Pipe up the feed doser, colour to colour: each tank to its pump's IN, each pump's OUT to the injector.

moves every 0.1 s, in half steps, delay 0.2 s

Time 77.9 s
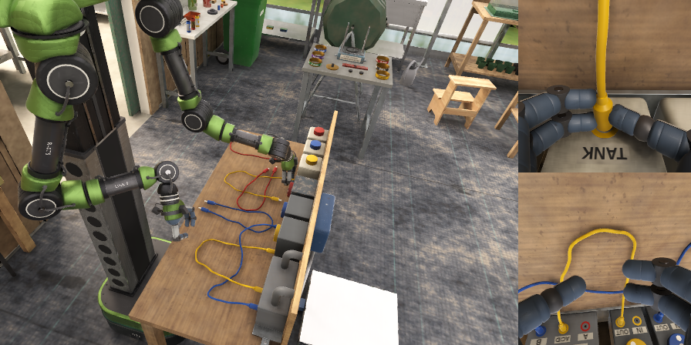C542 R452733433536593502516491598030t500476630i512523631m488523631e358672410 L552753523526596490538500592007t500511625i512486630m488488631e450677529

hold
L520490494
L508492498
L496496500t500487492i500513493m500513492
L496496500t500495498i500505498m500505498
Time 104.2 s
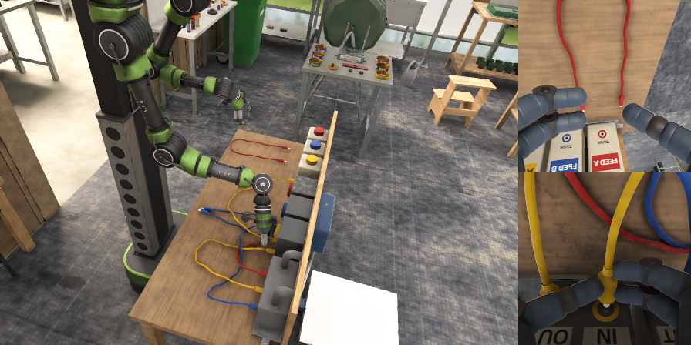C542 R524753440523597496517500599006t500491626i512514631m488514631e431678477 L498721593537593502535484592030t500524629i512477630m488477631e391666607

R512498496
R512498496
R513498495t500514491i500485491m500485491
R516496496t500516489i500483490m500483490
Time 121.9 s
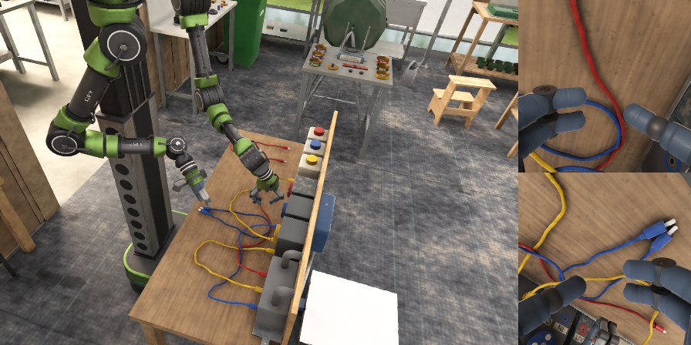C542 R463734468535593491453526585030t500476630i512523631m488523631e355662467 L521751486499600497599500489031t500525629i512477630m488477630e457675560

L487492527494496494500
R503498505 L473486555489490488500
R518500522499494503500 L454482592473480476500
R540500545500486504500 L440474618460470467500
R567502571503472505500 L433468638458462468500
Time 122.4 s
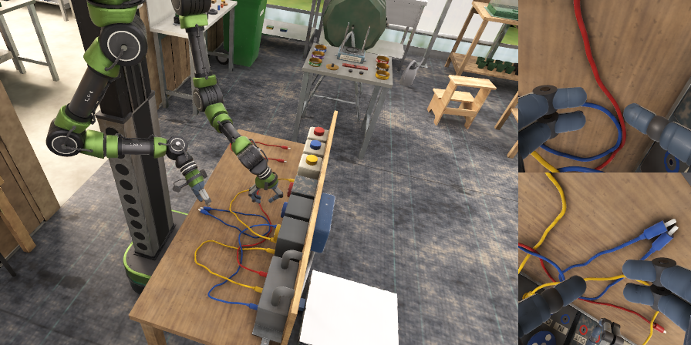C542 R463734468535593491453526584030t500476630i512523631m488523631e356663466 L518749491504600493600496493031t500525629i512477630m488477630e451679570

R589502591504460503500 L429464644462456475500
R605504603504450498500 L431464643474454489500
R610504609500444496500 L432464640482452500500
R613508610498440496500 L434464640493452508500
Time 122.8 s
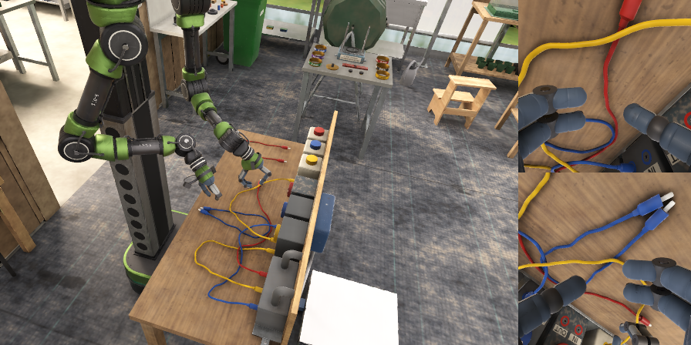C542 R474734480534594498439524576030t500476630i512523631m488523631e368670466 L508744512524594475597480517031t500525629i512477630m488477630e432680599

R610510609497440499500 L433466638498452510500
R605514603503442510500 L433466638500456509500
R598518595507446521500 L435468632497462506500
R598526590512450532500 L445472613496470505500
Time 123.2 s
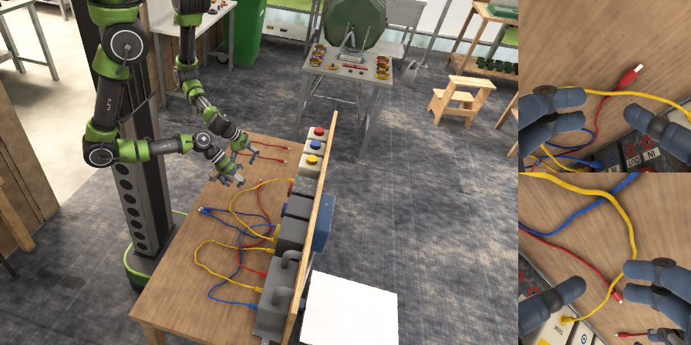C542 R493736499533594508418525551030t500476630i512523631m488523631e384677471 L497738535527593477589485543031t500525629i512477630m488477630e423675617

R595532585516454534500 L458478588496480500500
R582534572515464528500 L475486552497488499500
R561532556510476519500 L488494524
R534522534
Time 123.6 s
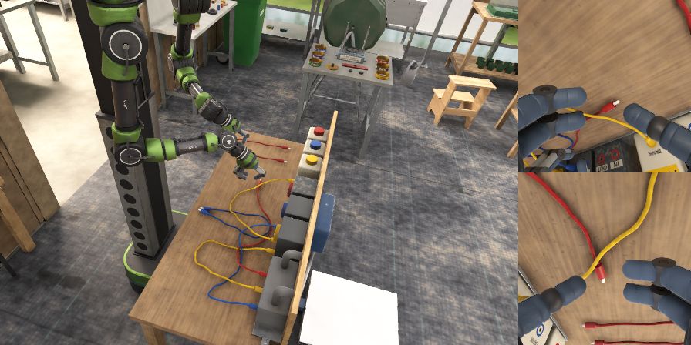C542 R509741514512597521404507526030t500476630i512523631m488523631e406681481 L488734554529593479581488558031t500525629i512477630m488477630e416668630

hold
hold
R497500499502500499500
hold
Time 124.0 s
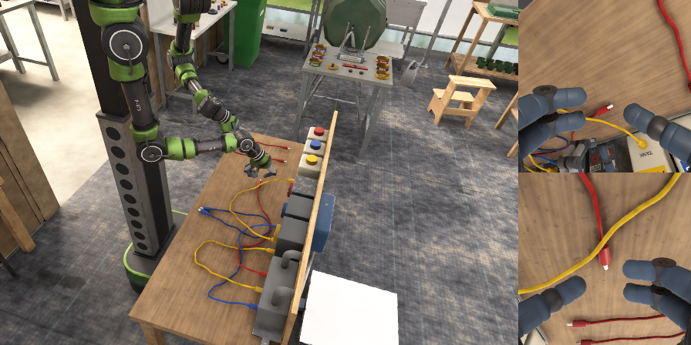C542 R515744520505597525402500519030t500476630i512523631m488523631e414681483 L487733556529593479580488559031t500525629i512477630m488477630e415667631

hold
hold
hold
hold
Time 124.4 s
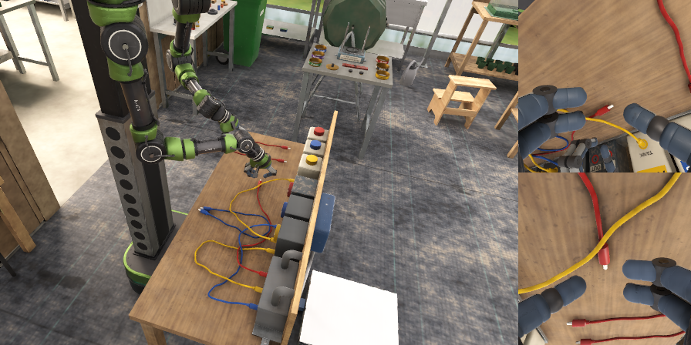C542 R515745520505597525402500519030t500476630i512523631m488523631e414681483 L487733556530593479580488559031t500525629i512477630m488477630e415668631

L496500497
R497500499
hold
L499500498
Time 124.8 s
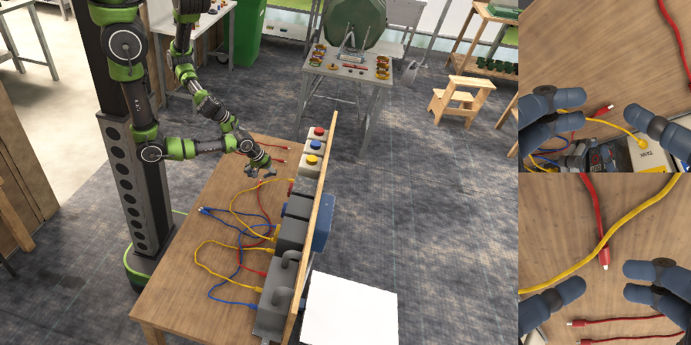C542 R515745520505597525402500519030t500476630i512523631m488523631e414681483 L487734555530593479580488559031t500525629i512477630m488477630e416668631

hold
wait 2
R502516521500498500500t500502499i500499499m500498499
R506538542500496500500t500507497i500495498m500495498
R509562559t500503499i500498500m500498499
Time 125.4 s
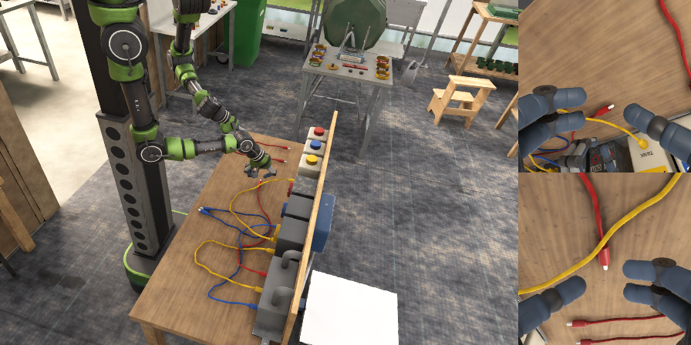C542 R515745521505597525402500519030t500476630i512523630m488523631e414681483 L487734555530593479580488559031t500525629i512477630m488477630e416668631

R509576554500496500500t500507497i500495499m500495498
R503576530t500501500i500500501m500499500
R498566501t500498502m500501501
R494544476
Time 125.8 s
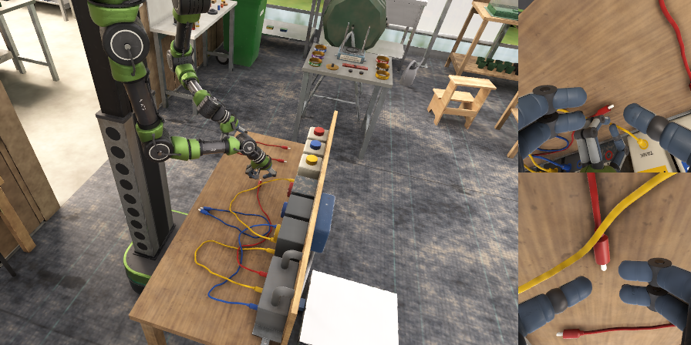C542 R517757529504597525401499517019t500483627i512519630m488518629e420680486 L487734555529593479580488559031t500525629i512477630m488477630e416668631

R491526466
R492510472
hold
R496502493
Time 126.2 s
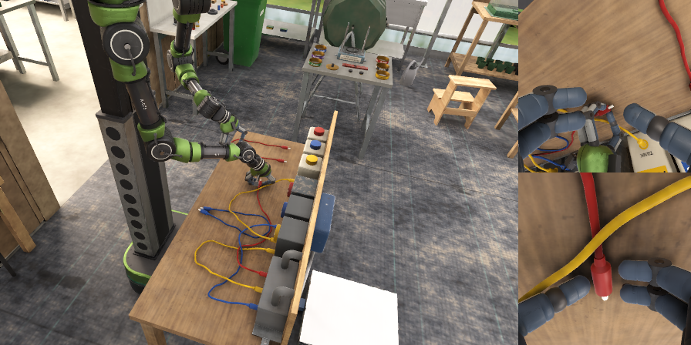C542 R516763526504597526401500517024t500479630i512519630m488520630e420680486 L487734555530593479580488559031t500525629i512477630m488477630e416668631

hold
Ri500501501
hold
hold
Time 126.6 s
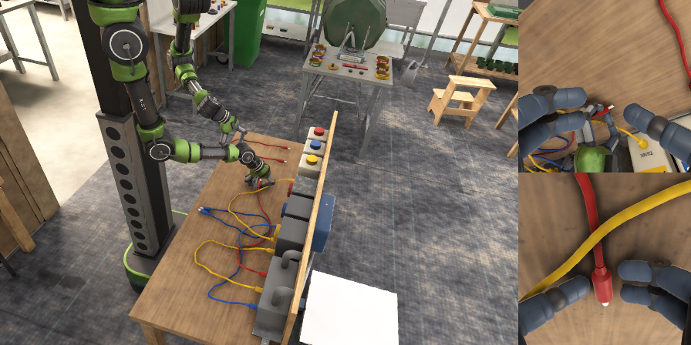C542 R516763525504597525401500517024t500479630i512519630m488520630e420680486 L487734555530593479580488559031t500525629i512477630m488477630e416668631

R496504497i500501502
Rt500505500i500496501m500495500
hold
R496506497t500505500i500496501
Rt500505500i500496501m500495500
Rt500505500i500496501m500495500
Rt500499500i500496501m500498500
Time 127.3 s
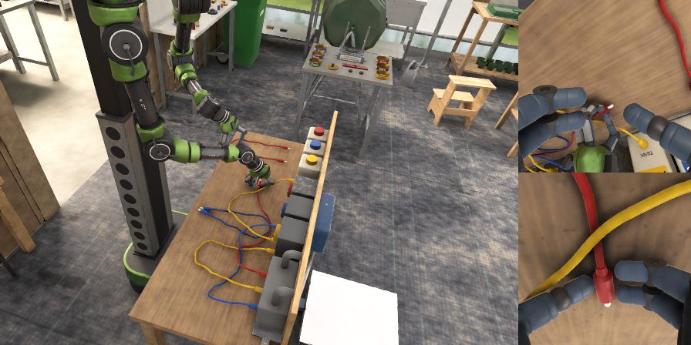C542 R516763525504597525401500517015t500484629i512516630m488515630e420680486 L487734555530593479580488559031t500525629i512477630m488477630e416668631

Rt500504498i500498500m500497499
Rt500513492i500492496m500490495
Rt500521485i500486492m500484491
R499504498502500499500t500521483i500484491m500483489
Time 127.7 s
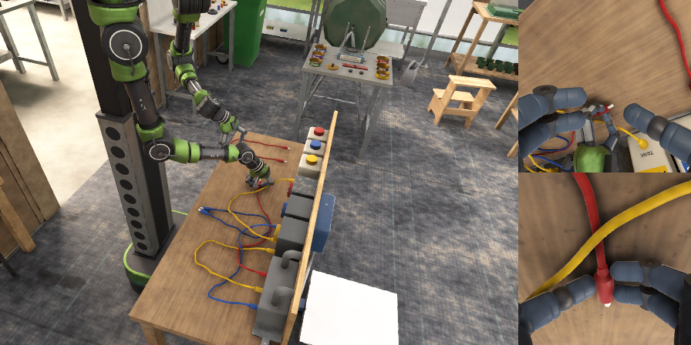C542 R516763525504597525401500517009t500487628i512513629m488513630e420680485 L487734555530593479580488559031t500525629i512477630m488477630e416668631

Rt500520485
Rt500518487
R497506499
hold
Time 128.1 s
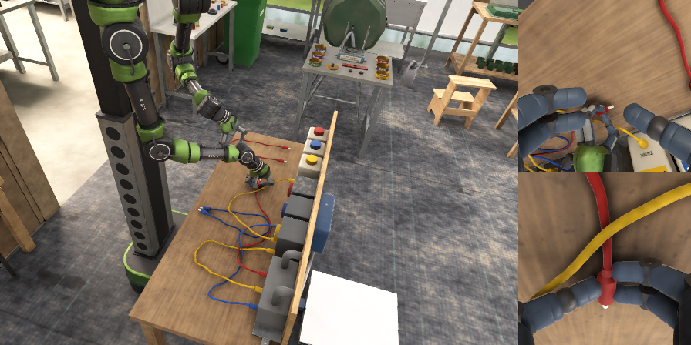C542 R516763525504597526401500517006t500490626i512513629m488513630e420680485 L487734555530593479580488559031t500525629i512477630m488477630e416668631

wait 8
R482490505
R464474513
R436468520502496499500
R416472525500490500500t500515490i500486492m500485491
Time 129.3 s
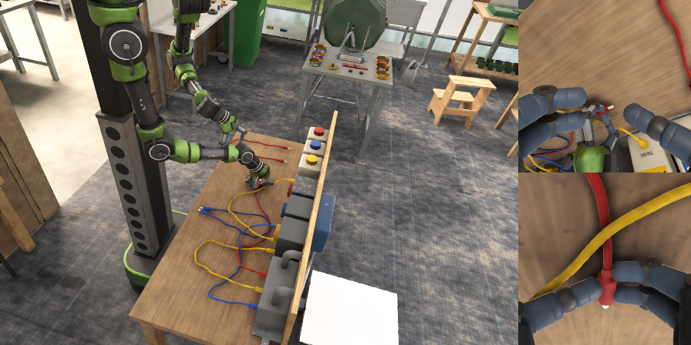C542 R514762525504597526401500517006t500490625i512513629m488513630e417681485 L487734555529593479580488559031t500525629i512477630m488477630e416668631

R400482524500484500500t500512493i500489494m500487493
R393486521500480500500
R392490514500478500500
R391490508500476500500
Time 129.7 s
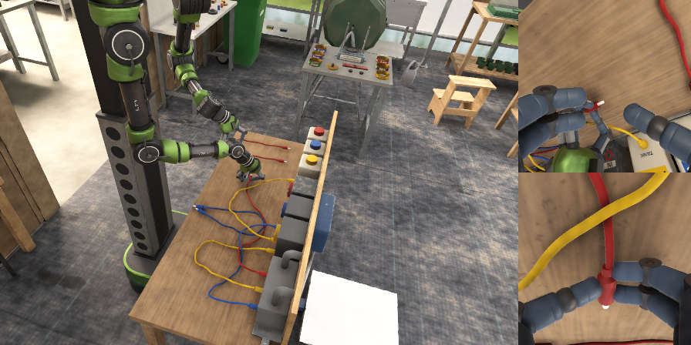C542 R501758529503597526401500511007t500489626i512513630m488513631e405681480 L487734555529593479580488559031t500525629i512477630m488477630e416668631

R392492501500476500500
R392492494500476500500
R404492490501478502500
R420494490501480502500
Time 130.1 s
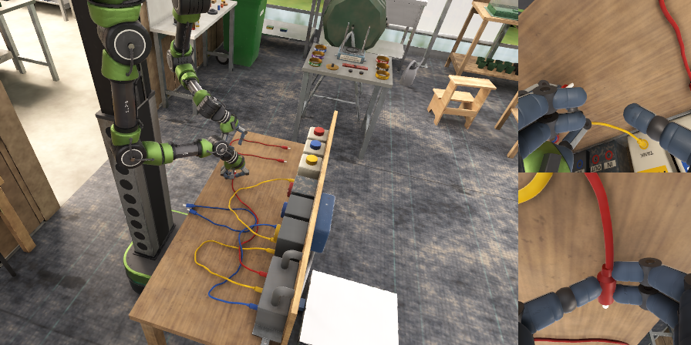C542 R483757530500597525400501497007t500489626i512513630m488513631e393679471 L487734555529593479580488559031t500525629i512477630m488477630e416668631

R449496493
R473498496
hold
hold
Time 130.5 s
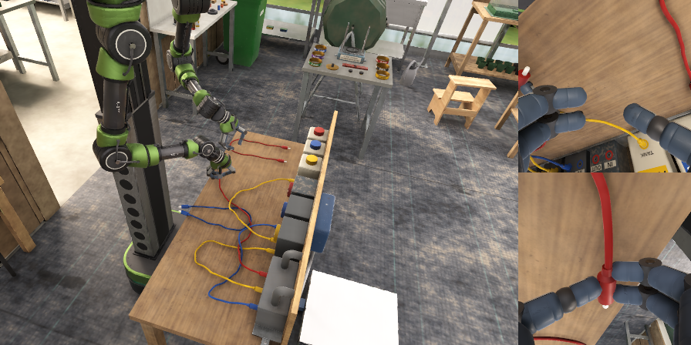C542 R470756529497597525401500487007t500489626i512513630m488513631e386677466 L487734555530593479580488559031t500525629i512477630m488477630e416668631

hold
R509482486
R518462470
R533442451
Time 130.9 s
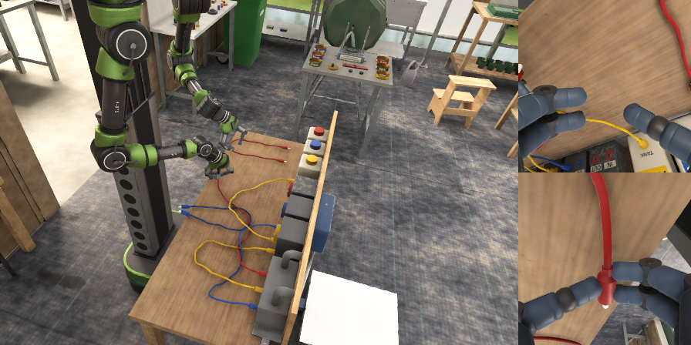C542 R470756529496597526401500487007t500489626i512513630m488513631e386677466 L487734555530593479580488559031t500525629i512477630m488477630e416668631

R542432439499502498500
R553430433496518493500
R556438431492536489500
R554452440490548481500t500514491i500488493
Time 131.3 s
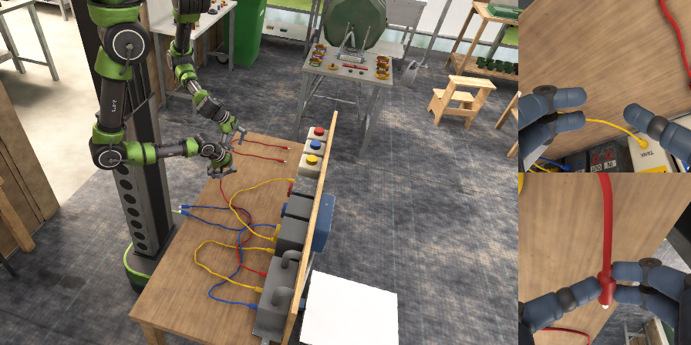C542 R475746521497597526401501488007t500489626i512513630m488513631e382676470 L487734555530593479580488559031t500525629i512477630m488477630e416668631

R550466449490554476500t500515490i500486492m500485491
R547476457492554472500t500517488i500484491m500483490
R547482461496556471500t500518487m500482489
R552488461499560473500
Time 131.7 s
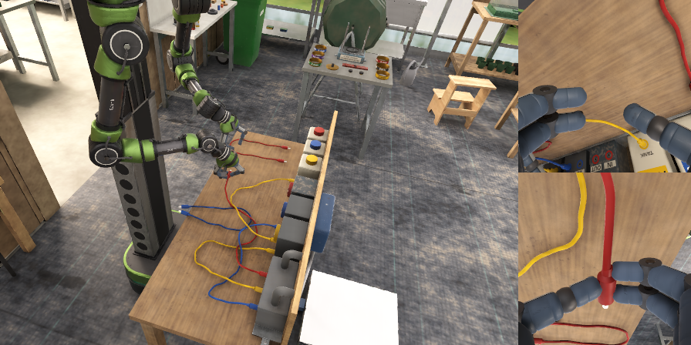C542 R485739511513597519402511514007t500489626i512513630m488513631e381676470 L487734555530593479580488559031t500525629i512477630m488477630e416668631

R558492460506566477500
R565496456512572484500
R570502456516576492500
R572508457520578499500
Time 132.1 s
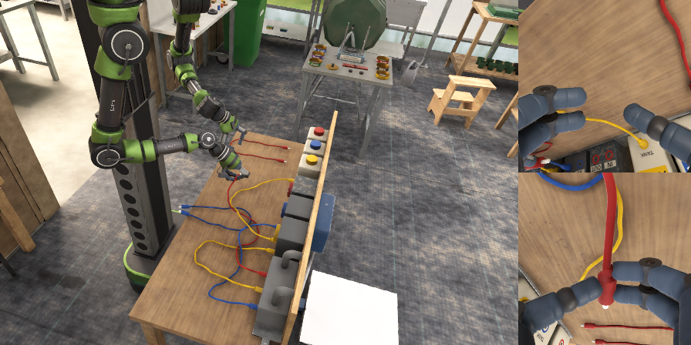C542 R495737503534593511418523552006t500490626i512513630m488513631e384677470 L487734555530593479580488559031t500525629i512477630m488477630e416668631

R573512459522580502500
R574516460522580507500
R574520460522578511500t500516488m500483490
R577528461518576517500t500517488
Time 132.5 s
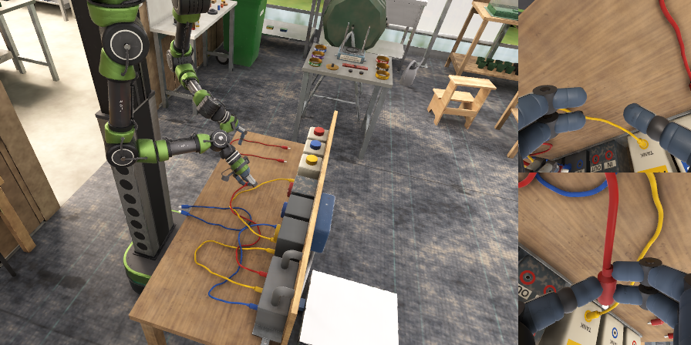C542 R506738496538592507445516582006t500490626i512513630m488513631e398680477 L487734555530593479580488559031t500525629i512477630m488477630e416668631

R578536463517576523500t500518487i500483490m500482489
R580546464512574523500
R581554466507570521500
R574550469503552514500
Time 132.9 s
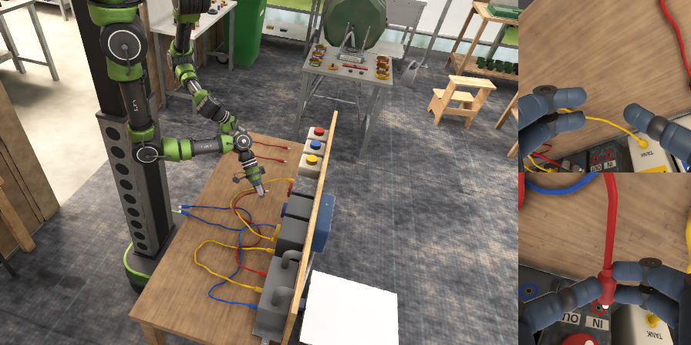C542 R519744490530595502486502599006t500490626i512513630m488513631e421680485 L487734555530593479580488559031t500525629i512477630m488477630e416668631

R561538474501534506500
R537522485
hold
Rt500516488i500484491m500483490
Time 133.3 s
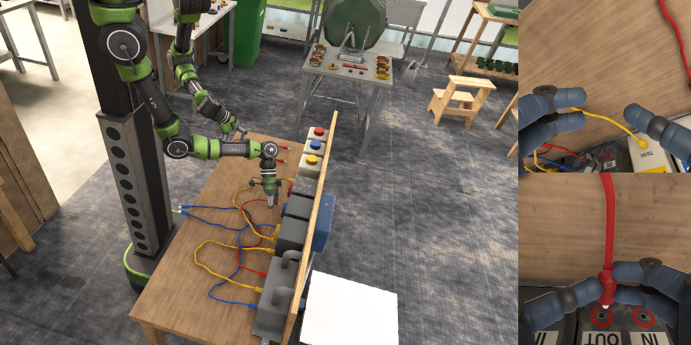C542 R532752485523597497515499599006t500490626i512513630m488513631e440676488 L487734555529593479580488559031t500525629i512477630m488477630e416668631

Rt500513492i500487493m500486492
Rt500512493i500488494m500487493
hold
R501500497
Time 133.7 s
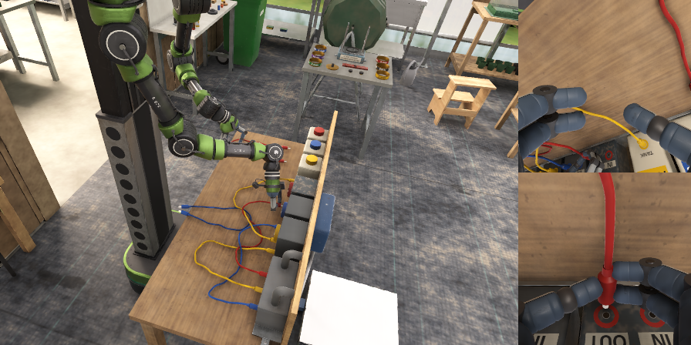C542 R533753485523597497516499599007t500490626i512513630m488513631e441675488 L487734555530593479580488559031t500525629i512477630m488477630e416668631

R504500498
R505498497
R506498499498500501500
R508498498
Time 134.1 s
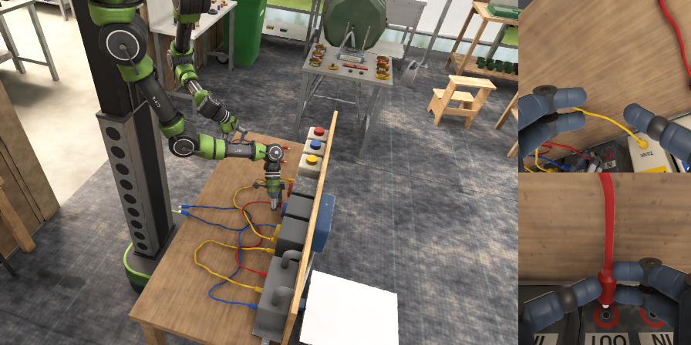C542 R534753484523597497516499599007t500489627i512513630m488513631e442675488 L487734555529593479580488559031t500525629i512477630m488477630e416668631

R510498497
R510498497
R509498495
R509498495
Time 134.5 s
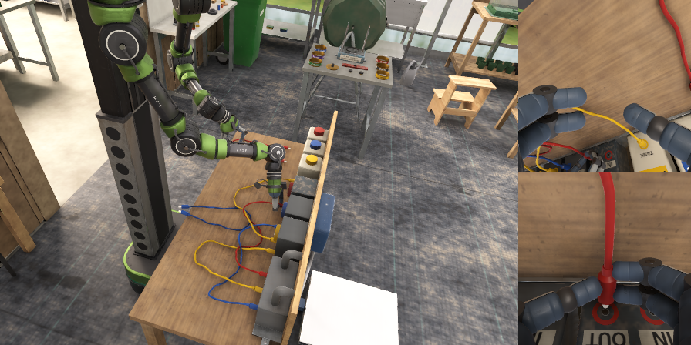C542 R535753484522597496516500599007t500489627i512513630m488513631e444674488 L487734555530593479580488559031t500525629i512477630m488477630e416668631

R509498495
R510498497
R510498497
R510498497
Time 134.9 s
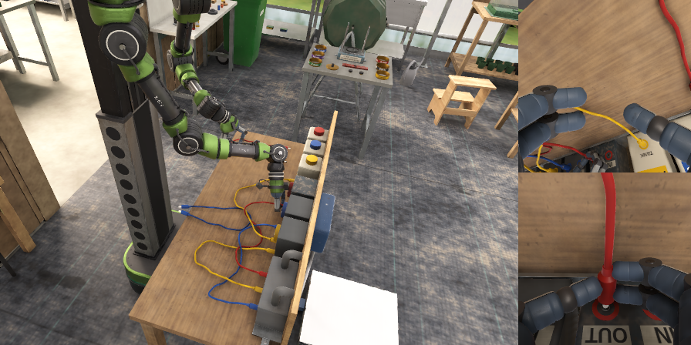C542 R537753484522597496516500599007t500489627i512513630m488513631e446673488 L487734555530593479580488559031t500525629i512477630m488477630e416668631

R511496494t500514491i500487493m500486492
R513496495t500516489i500485491m500484490
R517496493t500517487i500484490m500483489
R520496494t500518487i500483490m500482489
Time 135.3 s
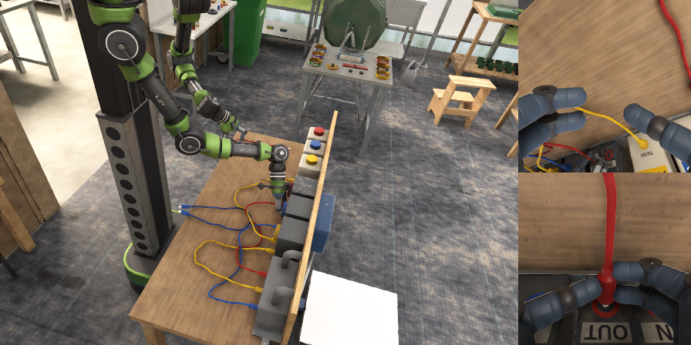C542 R538753483522597496516500599007t500490626i512513630m488513631e448673489 L487734555530593479580488559031t500525629i512477630m488477630e416668631

R521494493
R520494494
R523494492
R525494491
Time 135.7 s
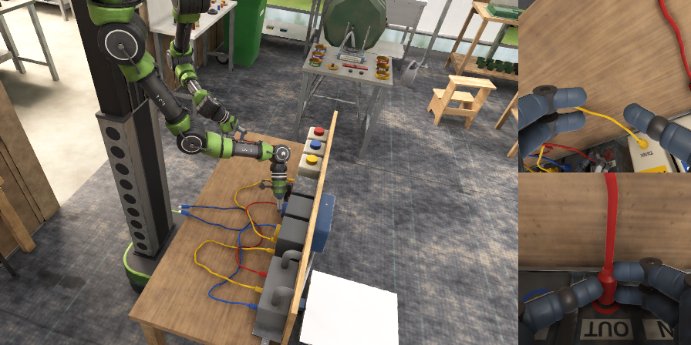C542 R539753483522598496516500599006t500490626i512514630m488513631e449672489 L487734555530593479580488559031t500525629i512477630m488477630e416668631

R529494491502500499500
R529492491
R529492491
hold
